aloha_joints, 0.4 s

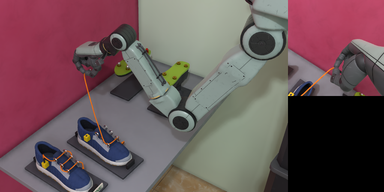R joints -18 25 120 -9 -95 7, 661 170 1164, 23 2 -97, 97 10 23, 0, tips 22 46 129, 25 63 131, 8 53 82, -13 50 73. Torso joints 739. Base. Camera -249 897 1928, 52 -60 -61, -76 -65 -1
[-0.313, 0.432, 2.101, -0.163, -1.662, 0.122, 0.00, 0.022, 0.046, 0.129, 0.025, 0.063, 0.131, 0.008, 0.053, 0.082, -0.013, 0.050, 0.073, 0.739, 0.000, 0.000, 0.000]

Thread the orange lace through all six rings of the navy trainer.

[-0.427, 0.530, 2.067, -0.324, -1.709, 0.213, 0.00, 0.023, 0.051, 0.127, 0.026, 0.059, 0.129, 0.008, 0.053, 0.082, -0.013, 0.050, 0.072, 0.739, 0.000, 0.000, 0.000]
